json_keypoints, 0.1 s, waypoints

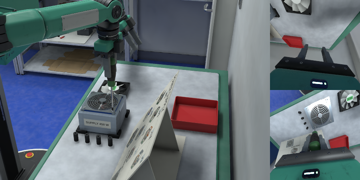R 556 -184 263, 1 0 -100, 18 98 1, 29. L 563 182 202, 57 -5 -82, 8 100 0, 50. Base. Camera 860 -1146 795, -19 84 -52, 98 22 0
{"right": {"points": [554.9, -184.8, 383.5, 551.8, -208.4, 263.3, 560.7, -160.3, 263.6]}, "left": {"points": [495.1, 187.6, 300.7, 566.1, 216.8, 202.0, 560.6, 147.0, 202.3]}, "base": [0.0, 0.0, 0.000]}

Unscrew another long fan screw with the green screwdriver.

{"right": {"points": [554.7, -185.6, 380.9, 558.8, -194.5, 260.9, 552.8, -175.4, 260.9]}, "left": {"points": [495.4, 188.2, 300.3, 566.4, 217.3, 201.6, 560.9, 147.5, 202.0]}, "base": [0.2, 0.4, 0.000]}
